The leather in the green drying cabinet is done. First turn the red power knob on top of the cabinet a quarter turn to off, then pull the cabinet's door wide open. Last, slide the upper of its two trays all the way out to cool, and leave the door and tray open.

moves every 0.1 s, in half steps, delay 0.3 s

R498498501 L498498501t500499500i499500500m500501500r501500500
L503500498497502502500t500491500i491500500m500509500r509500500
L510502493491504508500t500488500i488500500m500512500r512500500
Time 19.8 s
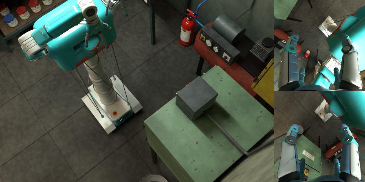C566 R430756440500600500579500562126t500427623i572500623m500572623r428500623e367723414 L455752486499600500421499438126t500573623i573500623m500427623r427500623e488725544

L525510483482508517500t500489500i489500500m500511500r511500500
L539520472472512526500t500492500i489500500m500511500r511500500
L549530458463516532500t500494500i489500500m500511500r511500500
L553536446457518533500t500495500i489500500m500511500r511500500
L550540435453516531500t500495500i489500500m500511500r511500500e536562536
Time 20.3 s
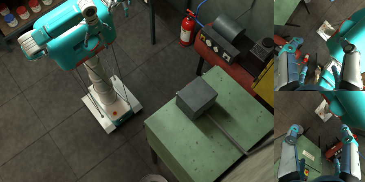C566 R430756440500600500579500562126t500427623i572500623m500572623r428500623e367723414 L460755481487598487419481444104t500559624i559500624m500441624r441500624e495732547

L546540428450512529500t500494500i489500500m500511500r511500500
L546540426448508527500t500492500i489500500m500511500r511500500
L549540426447502526500t500491500i495500500m500505500r505500500
L549542426447496521500t500491500i496500500m500504500r504500500
L550544428446490517500t500491500
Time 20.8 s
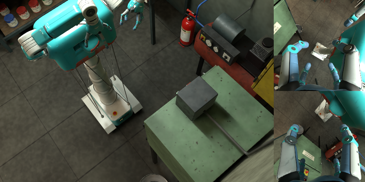C566 R430756440500600500579500562126t500427623i572500623m500572623r428500623e367723414 L473766462457576451425440473078t500549624i542500624m500458624r458500624e505748555

L551544429448482513500t500495499i487500497m500513497r513500497
L554542433452476508500t500497500i499500500m500501500r501500500e514526496
L558544435456470503500t500499500i502500500m500498500r498500500e516524484
L560544438462466497500
L564546441470464491500
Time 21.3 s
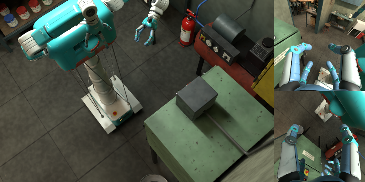C566 R430756440500600500579500562126t500427623i572500623m500572623r428500623e367723414 L488778441457537418436423499058t500538623i533500622m500467622r467500622e510759557

L566546444476462490500
L567544446477458491500
L565542449478452493500e530578456
L563540453481450493500e525570447
L560540457484448494500
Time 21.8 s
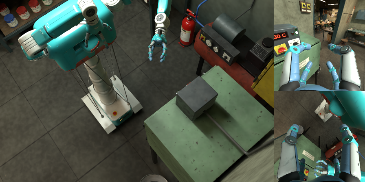C566 R430756440500600500579500562126t500427623i572500623m500572623r428500623e367723414 L507790425491514401431428496062t500538623i538500623m500462623r462500623e517772548

L556536458487446494500
L553534460491446497500
L546530464494450499500
L537524473498458501500
L525516483501468502500
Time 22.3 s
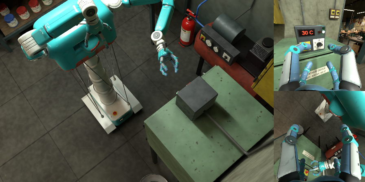C566 R430756440500600500579500562126t500427623i572500623m500572623r428500623e367723414 L525801412539500408434430472062t500538623i538500623m500462623r462500623e522788530

L513508491501480502500
L505502497500490500500
L502498499500496500500
hold
hold
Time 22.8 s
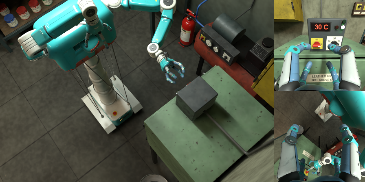C566 R430756440500600500579500562126t500427623i572500623m500572623r428500623e367723414 L532806408561500421444429457062t500538623i538500623m500462623r462500623e521793517

hold
hold
hold
L498494504
hold
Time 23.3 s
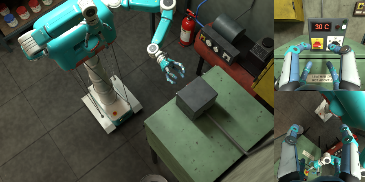C566 R430756440500600500579500562126t500427623i572500623m500572623r428500623e367723414 L532806408561500421444429456062t500538623i538500623m500462623r462500623e521793517

hold
L498496501
hold
L500496500t500495500i496500500m500504500r504500500
L507498493i495500500m500505500r505500500
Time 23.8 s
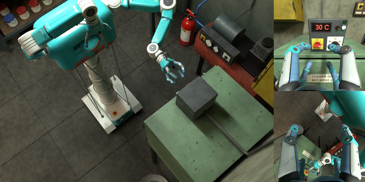C566 R430756440500600500579500562126t500427623i572500623m500572623r428500623e367723414 L532806408561500421444429457062t500538623i538500623m500462623r462500623e521793517

L516498484t500495500i495500500m500505500r505500500
L530498470t500494500i495500500m500505500r505500500
L541498461t500494500i495500500m500505500r505500500
L538498460t500494500i495500500m500505500r505500500
L531498467t500494500i495500500m500505500r505500500
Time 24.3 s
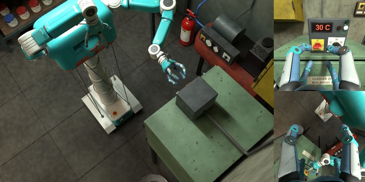C566 R430756440500600500579500562126t500427623i572500623m500572623r428500623e367723414 L536806404561500421444429457050t500531623i533500623m500468623r467500623e520793515

L520498479t500494500i495500500m500505500r505500500
L510496486t500494500i495500500m500505500r505500500
L506496494t500494500i495500500m500505500r505500500
Lt500495500i495500500m500505500r505500500
Lt500494500i495500500m500505500r505500500
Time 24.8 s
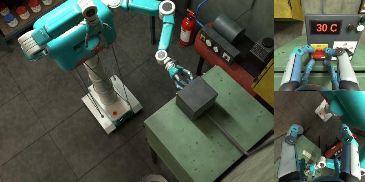C566 R430756440500600500579500562126t500427623i572500623m500572623r428500623e367723414 L544806396561500421444429457033t500522623i525500623m500475623r475500623e519794508

Lt500495500i495500500m500505500r505500500
Li495500500m500505500r505500500
L498496501498500501500t500500499i495500500m500505500r505500500
L498498501494500509500i495500500m500505500r505500500
L498498501485500520500i495500500m500505500r505500500
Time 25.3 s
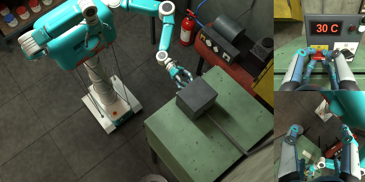C566 R430756440500600500579500562126t500427623i572500623m500572623r428500623e367723414 L544806396561500421444429457020t500515624i518500623m500482623r482500623e519794508

L498498501471500536500i499500500m500505500r503500500
L499498503461500553500i500500499m500506499r500500499
L501496502453500563500t500492496i486500493m500512493r513500493
L501496502448500566500t500484492i475500485m500523485r524500485
L499496503446498567500t500479487i468500477m500531476r531500478
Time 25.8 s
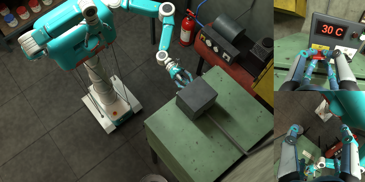C566 R430756440500600500579500562126t500427623i572500623m500572623r428500623e367723414 L544806396561500421466410473016t500516623i516500624m500487624r485500624e519799509

L499496503446498567500t500481488m500531476
L499496503448500566500t500484490i471500481m500528479r525500483
L501496504450500562500t500488493i476500486m500524484r520500488
L501496504457498555500
L501496504467498544500
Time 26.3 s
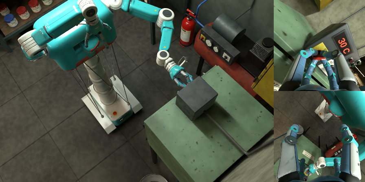C566 R430756440500600500579500562126t500427623i572500623m500572623r428500623e367723413 L544806395561500421528406521012t500513622i514500623m500487624r488500622e516813509

L501496504476500528500t500486492i474499483m500526482r524499485
L501496504485500517500t500484490i471499480m500529478r526499482
L501496504493498507500t500482488i469499477m500531475r529499479
Li469499477r529499479
Li469499477r529499479
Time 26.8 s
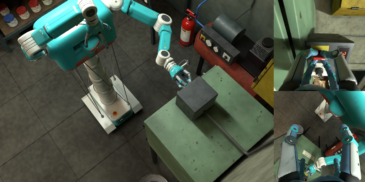C566 R430756440500600500579500562126t500427623i572500623m500572623r428500623e367723414 L544806395561500421559432545012t500512622i514500623m500487624r487500622e513821508

Lt500483489i469499477r529499479
Lt500487492i475499484m500525483r523499485
Lt500495498i491500496m500509495r508500496
L498496508t500501500i501500500m500499500r499500500
L493496514t500502500i502500500m500498500r498500500
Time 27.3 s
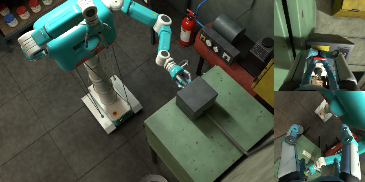C566 R430756440500600500579500562126t500427623i572500623m500572623r428500623e367723414 L544806395561500421559433545012t500512622i514500623m500487623r487500623e512822508

L485496524t500503500i503500500m500497500r498500500
L473494539t500504499i504500499m500496499r498500499
L464496551t500513501i513500500m500485499r488500499
L456504563502500496500t500521501i520500500m500479499r480500499
L456512575506500494500i518500500m500481500r481500500
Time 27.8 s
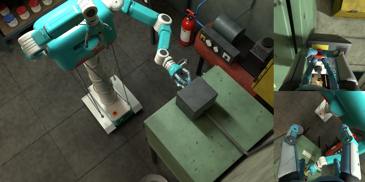C566 R430756440500600500579500562126t500427623i572500623m500572623r428500623e367723413 L541806400562500421559433546019t500516622i517500623m500484624r483500623e513823512

L474532580504500495500m500489500r488500500e505512579
L496550577502500496500t500504500
L521566563
L538572547
L547578541
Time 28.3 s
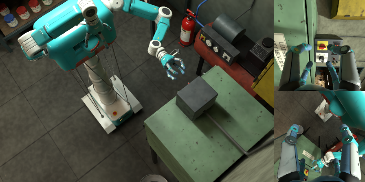C566 R430756440500600500579500562126t500427623i572500623m500572623r428500623e367723414 L534813419562500421556430544060t500537623i537500623m500463623r463500623e514826531

L550578539
L550576539
L549578537
L549576537
L549576537499498498500
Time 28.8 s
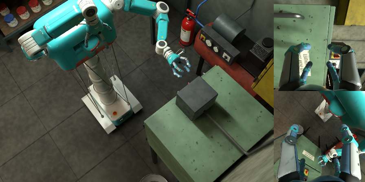C566 R430756440500600500579500562126t500427623i572500623m500572623r428500623e367723414 L546835431561500421556429543062t500538623i538500623m500463623r462500623e509834545

L546572537
L542566534
L535554527
L526542521
L517526515
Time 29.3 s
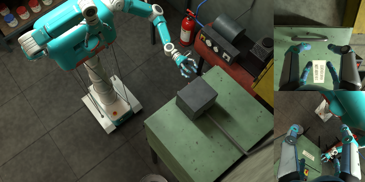C566 R430756440500600500579500562126t500427623i572500623m500572623r428500623e367723414 L559855441562500421556429544062t500538623i538500623m500463623r462500623e499846549

L511516509
L504506507
hold
hold
hold
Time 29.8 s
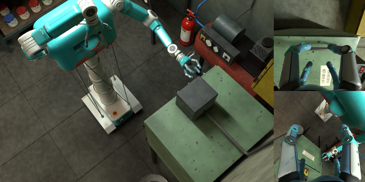C566 R430756440500600500579500562126t500427623i572500623m500572623r428500623e367723414 L564863444562500421556429544062t500538623i538500623m500463623r462500623e491854546

Rt500504500i496500500m500496500r504500500 L505496489t500496500i496500500m500504500r504500500
Rt500512500i488500500m500488500r512500500 L512496475t500488500i488500500m500512500r511500500
Rt500512500 L521496459i488500500m500512500r511500500
Rt500510499i490500499m500490499r510500499 L529498449t500488500i488500500m500512500r511500500
Rt500506499i490500499m500490499r510500499 L530498451t500488500i488500500m500512500r511500500
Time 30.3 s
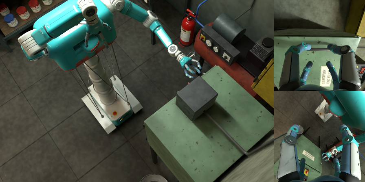C566 R430756440500600500579500562121t500433624i567500624m500567624r433500624e367723414 L565863442562500421556429544053t500533623i534500623m500466623r466500623e492854543

Rt500505500i490500500m500490500r510500500 L524498460t500488500i488500500m500512500r511500500
Rt500505500i495500500m500495500r505500500 L515498473t500495500i492500500m500506500r511500500
Rt500506500i496500500m500496500r504500500 L511498483t500495500i494500500m500506500r505500500
Rt500499501i493500500m500493500r507500500 L506498494i496500500m500504500r505500500
Rt500509501i478500498m500478498r522500498 Lt500494497i491500496m500509496r508500496
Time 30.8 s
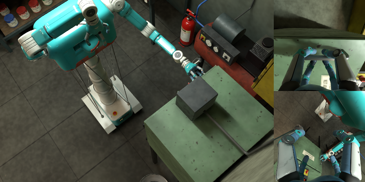C566 R430756440500600500579500562093t500445623i552500623m500552623r448500623e367723414 L572863430562500421556430544019t500515623i517500624m500483623r482500623e487858523

Rt500503500i501500500m500501500r499500500 Lt500499500i498500500m500502500r503500500
Rt500502499i506500500m500506500r494500500
Li502500501m500498501
Li501500500m500499500
L492496510
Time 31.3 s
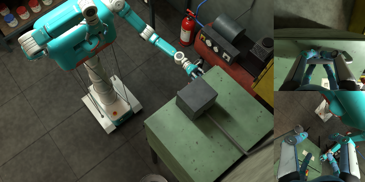C566 R430756440500600500579500562081t500451623i545500623m500545623r455500623e367723414 L573863429562500421556429544011t500512623i512500623m500488623r488500623e486858520

R501498502 L482494519
R507504500499500498500 L468494531
R517514496499500496500 L456496542
R530530487500498493500 L437498554
R545544477499498491500 L421496562t500498499
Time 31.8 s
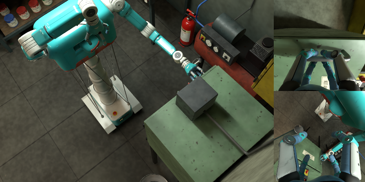C566 R431757440500600500579500562086t500450623i549500623m500549623r451500623e368724414 L570863433562500422555429544013t500514624i513500623m500487623r488500623e491856531

R557554474499498488500 L415496564
R563558475498498487500e527526487 L413496561e473494585
R562558473498498487500e528526491 L411494557t500498499e467496577
R563558472498498487500e529530490 L409492554
R563558472498498487500 L407494548t500498499
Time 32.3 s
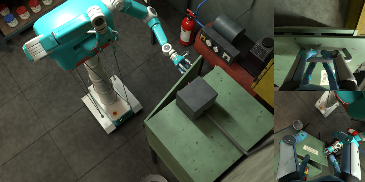C566 R445770434509600500578493563086t500450623i549500623m500549623r451500623e374730410 L549864449562501421556430543013t500514624i513500623m500487623r488500623e490852557

R564558474497498485500 L405494542
R563560472497498485500 L402494537
R563560472498498487500 L402494534
R563558472500498486500 L401494528
R563558475500498486500e533540499 L400494523t500501500
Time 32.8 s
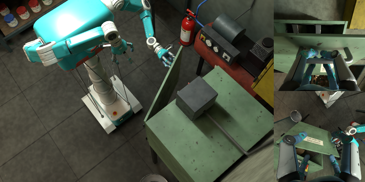C566 R463787426521598498575485564086t500450623i549500623m500549623r451500623e383739407 L523863462561501421556429543011t500512623i513500623m500487623r488500623e476852574

R560556474498498487500 L401496518
R558552475497498488500 L406496515t500501501e442510515
R550546478498498489500 L422496509e452510508
R539536483499498491500 L440498504500498500500e459508503
R527522489500500493500 L458498502
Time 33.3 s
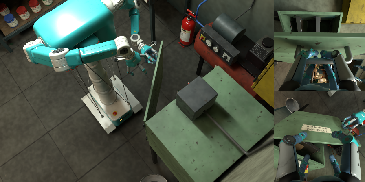C566 R481803419532595498572477566086t500450623i549500623m500549623r451500623e393752407 L496863468561500421556429543012t500513623i513500623m500487623r488500623e459855581

R516512494 L474496501
R506506498 L488498501
hold
hold
hold
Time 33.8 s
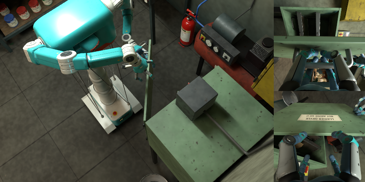C566 R488809416537593498570474566086t500450623i549500623m500549623r451500623e397758408 L485863468562500421556429544012t500512623i513500623m500487623r488500623e452856582

hold
hold
R499494503
L500500500
hold
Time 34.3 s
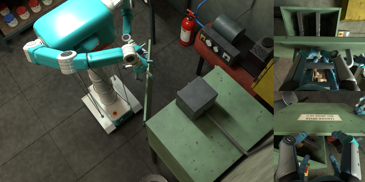C566 R488809416537593498570474566086t500450623i549500623m500549623r451500623e397758408 L485863468562500421556429544012t500512623i513500623m500487623r488500623e452856582

hold
hold
R498506501 L494498506t500508500i508500500m500492500r492500500
R498516501 L492498513t500517500i516500500m500484500r483500500
R498534501 L488500518t500521500i522500500m500478500r478500500
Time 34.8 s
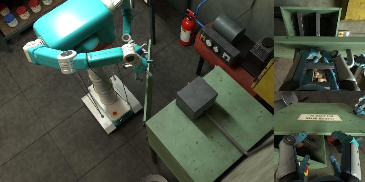C566 R488809416537593498570474566086t500450623i549500623m500549623r451500623e397758408 L486863468562500421556429544012t500512623i513500623m500487623r488500623e452856582

R498548501 L484500523t500517499
R500556500 L479504541t500508500i510500500m500490500
R500558500e506524494 L483506557
R498552501e502518496 L517506565499500498500
R499538503 L556502569
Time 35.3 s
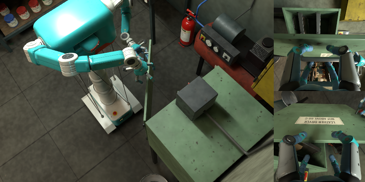C566 R488820416537593498570474566086t500450623i549500623m500549623r451500623e397763406 L482864474562501421556429543056t500535623i534500623m500466623r466500623e449852587

R501526502 L575502565
R498516501500498500500 L579502558
R491506501500496500500 L584500525500500500500
R484498501498494501500 L586500488e557496481
R471496500501488504500 L575502450
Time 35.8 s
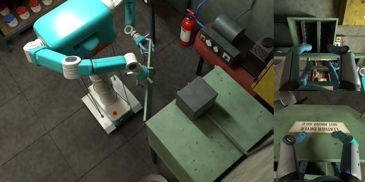C566 R488830416537593498570474567086t500450623i549500623m500549623r451500623e398767405 L496866492561500421556429543058t500536624i535500623m500464623r465500623e459835599

R458496499500482507500 L560502424
R440498497499474510500 L549500412
R426496494499468513500 L543500409
R423496489499466513500e456484460 L536502406e546546418
R423496486497466514500 L531502402501502502500
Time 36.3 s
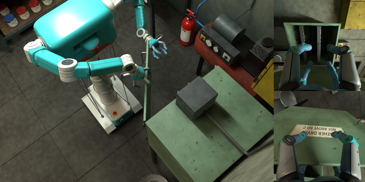C566 R480830416533594501563477574087t500450623i549500623m500551623r451500623e395765401 L514866480562500421556429544058t500536624i535500623m500464623r464500623e470840591

R426496480496466512500 L523502401
R426498475496464512500 L515502401
R427496470494464513500 L509500398
R429496466494466513500e457494471 L506500397
R434496462493466512500e457492476 L505500400
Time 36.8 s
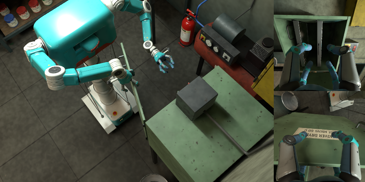C566 R457830411520598508534485593087t500450623i549500623m500550623r451500623e380761387 L524868450561500421556429544058t500536624i535500623m500464623r464500623e482855563

R436496459492466510500e458494477 L505500400
R439496456492466510500 L504502398
R446496455492468510500 L503500397
R458498458493474507500 L502500402
R467498465493478507500 L503500411
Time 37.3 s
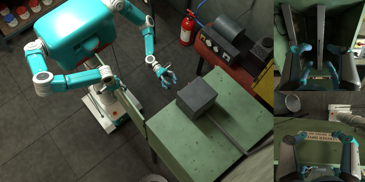C566 R439829400507600506504494600087t500450623i549500623m500550623r451500623e367760380 L526868422562500421555429544058t500536624i535500623m500464623r464500623e485860535

R472496473493482504500 L503500428
R477496477495486503500 L501498444
R484496484497490502500 L502498463
R492496491498494501500e496494501 L500498478
L500498493
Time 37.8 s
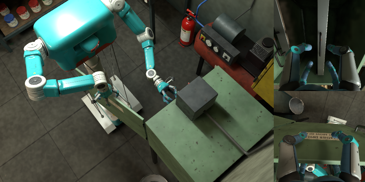C566 R430829390501600501483499599086t500450623i549500623m500550623r451500623e361760376 L527869399562500421555429544058t500536624i535500623m500464623r464500623e484858512

hold
hold
hold
R498488501 L507496493t500495500i496500500m500504500r504500500
R498474501 L518494483t500487500i488500500m500512500r512500500
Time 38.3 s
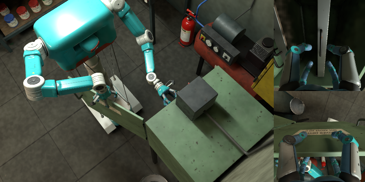C566 R429829389500600500481500598086t500450623i549500623m500550623r451500623e360760376 L528869396562500421556429544058t500536624i535500623m500464623r464500623e483857508

R498454501 L529492468500502500500t500487500i488500500m500512500r512500500
R498438501 L539492457t500487500i488500500m500512500r512500500
R498428501 L537492458t500487500i488500500m500512500r513500500
R499426503e496466515 L530494466i488500500m500512500r513500500
R499434503 L520494477t500496500i494500500m500508500r506500500
